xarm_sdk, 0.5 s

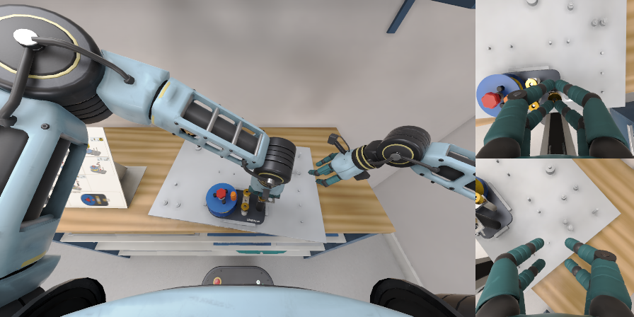R 417 -271 145, 31 30 -90, 68 -73 -1, 30, tips 19 -23 131, 19 23 131, -19 23 131, -19 -23 131. L 360 -83 140, 26 -7 -96, -24 -97 0, 0, tips 18 7 131, 19 -7 132, -19 -9 131, -19 7 131. Base. Head 0 52. Camera 128 -2 581, 62 0 -78, 0 -100 0
right.set_servo_cartesian([416.9, -270.5, 144.8, -179.6, -25.6, 42.8])
right.set_gripper_position(226)
right.move_thumb(18.7, -23.1, 131.4)
right.move_index(18.6, 22.7, 131.3)
right.move_middle(-18.6, 23.5, 130.9)
right.move_ring(-18.6, -23.1, 131.0)
left.set_servo_cartesian([359.7, -83.5, 140.1, 179.7, -15.3, -13.5])
left.set_gripper_position(0)
left.move_thumb(18.5, 7.3, 131.1)
left.move_index(18.6, -7.4, 131.6)
left.move_middle(-18.6, -8.7, 130.9)
left.move_ring(-18.6, 6.8, 131.3)
base.move(0.0, 0.0, 0.0)
head.move(0.1, 51.5)

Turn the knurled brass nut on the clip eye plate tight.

right.set_servo_cartesian([417.0, -270.6, 144.7, -179.6, -25.6, 42.8])
right.set_gripper_position(230)
right.move_thumb(18.7, -23.5, 131.5)
right.move_index(18.6, 23.1, 131.3)
right.move_middle(-18.6, 23.6, 130.8)
right.move_ring(-18.6, -22.9, 131.1)
left.set_servo_cartesian([352.5, -68.8, 140.1, 179.8, -15.2, 60.3])
left.move_thumb(18.5, 5.2, 130.0)
left.move_index(18.6, -2.3, 129.1)
left.move_middle(-18.6, -5.5, 128.9)
left.move_ring(-18.6, 2.1, 128.7)
